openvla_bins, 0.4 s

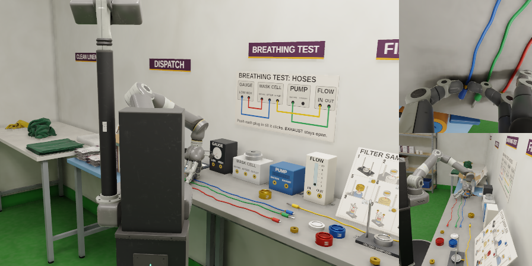R -35 237 1950, -11 99 13, -46 7 -88, 8, tips 0 -17 158, 30 119 162, 0 14 160, -30 121 160. Base. Camera 616, 1 -98 -19

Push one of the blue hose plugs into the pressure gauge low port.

128 128 128 128 128 128 4 128 129 128 128 128 128 128 125 128 128 127 130 128 128 128
